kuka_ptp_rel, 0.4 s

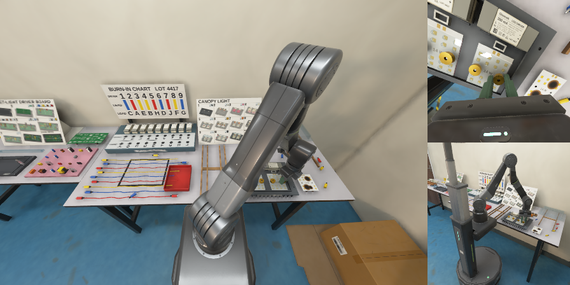R joints 48 42 102 0 37 101, 291 -360 57, 0 0 -100, 50 -87 0, 24. Torso joints 465. Base. Head 0 45. Camera -88 -2 709, 71 0 -71, 0 -100 0

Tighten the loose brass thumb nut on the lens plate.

GRIP(38.6)
